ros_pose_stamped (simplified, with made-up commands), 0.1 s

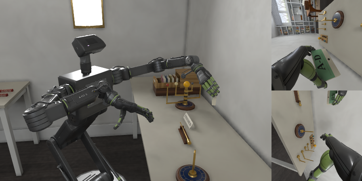R 493 -139 287, 61 -38 -69, 54 84 1, 96, tips 15 -36 106, 21 129 107, 4 131 108, -12 131 105, -31 124 85. L 655 383 329, 71 27 -65, -35 94 1, 96, tips 15 20 119, 22 -116 119, 5 -115 122, -12 -108 121, -28 -105 102. Base. Camera 1031 -800 803, -58 73 -37, 79 62 -1
right_pose: {position: {x: 0.4927, y: -0.1394, z: 0.2874}, orientation: {x: 0.263, y: 0.882, z: -0.104, w: 0.378}}
right_gripper: {position: 0.0960}
right_thumb: {thumb_x: 0.0150, thumb_y: -0.0365, thumb_z: 0.1063}
right_index: {index_x: 0.0213, index_y: 0.1294, index_z: 0.1066}
right_middle: {middle_x: 0.0039, middle_y: 0.1307, middle_z: 0.1080}
right_ring: {ring_x: -0.0122, ring_y: 0.1307, ring_z: 0.1048}
right_little: {little_x: -0.0306, little_y: 0.1242, little_z: 0.0845}
left_pose: {position: {x: 0.6547, y: 0.3826, z: 0.3293}, orientation: {x: -0.162, y: 0.893, z: 0.079, w: 0.414}}
left_gripper: {position: 0.0960}
left_thumb: {thumb_x: 0.0150, thumb_y: 0.0196, thumb_z: 0.1191}
left_index: {index_x: 0.0216, index_y: -0.1156, index_z: 0.1187}
left_middle: {middle_x: 0.0047, middle_y: -0.1150, middle_z: 0.1217}
left_ring: {ring_x: -0.0123, ring_y: -0.1082, ring_z: 0.1206}
left_little: {little_x: -0.0280, little_y: -0.1053, little_z: 0.1017}
base: {forward: 0.0000, left: 0.0000, turn_left: 0.000}

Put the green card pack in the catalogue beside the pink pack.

right_pose: {position: {x: 0.4926, y: -0.1393, z: 0.2875}, orientation: {x: 0.263, y: 0.882, z: -0.104, w: 0.378}}
right_index: {index_x: 0.0212, index_y: 0.1295, index_z: 0.1065}
right_middle: {middle_x: 0.0038, middle_y: 0.1310, middle_z: 0.1077}
right_ring: {ring_x: -0.0121, ring_y: 0.1308, ring_z: 0.1046}
right_little: {little_x: -0.0309, little_y: 0.1253, little_z: 0.0829}
left_pose: {position: {x: 0.6426, y: 0.3984, z: 0.3384}, orientation: {x: -0.143, y: 0.896, z: 0.070, w: 0.414}}
left_thumb: {thumb_x: 0.0128, thumb_y: 0.0079, thumb_z: 0.1222}
left_index: {index_x: 0.0209, index_y: -0.1039, index_z: 0.1229}
left_middle: {middle_x: 0.0054, middle_y: -0.1022, middle_z: 0.1243}
left_little: {little_x: -0.0280, little_y: -0.1053, little_z: 0.1018}
base: {forward: -0.0001, left: 0.0003, turn_left: 0.000}
